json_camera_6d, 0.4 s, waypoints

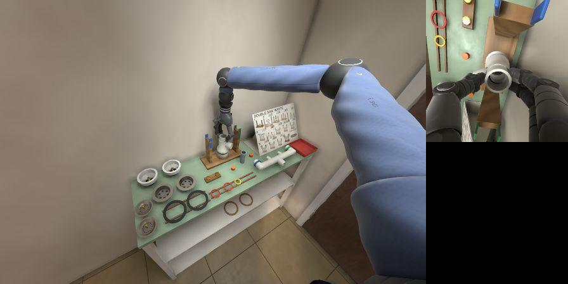R 68 -33 904, 0 78 63, -60 -50 62, 43, tips 0 -33 176, 15 32 178, -15 33 178. Base. Head -8 38. Camera 715, 0 -78 -62
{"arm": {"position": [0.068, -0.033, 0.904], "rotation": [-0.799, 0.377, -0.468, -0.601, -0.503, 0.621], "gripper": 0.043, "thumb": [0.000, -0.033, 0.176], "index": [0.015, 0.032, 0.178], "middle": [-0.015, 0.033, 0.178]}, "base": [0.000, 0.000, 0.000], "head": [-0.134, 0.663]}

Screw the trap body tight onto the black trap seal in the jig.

{"arm": {"position": [0.067, -0.033, 0.903], "rotation": [-0.981, 0.125, -0.149, -0.195, -0.615, 0.764], "gripper": 0.028, "thumb": [0.000, -0.022, 0.174], "index": [0.015, 0.023, 0.176], "middle": [-0.015, 0.024, 0.176]}, "base": [0.000, 0.000, 0.000], "head": [-0.132, 0.663]}
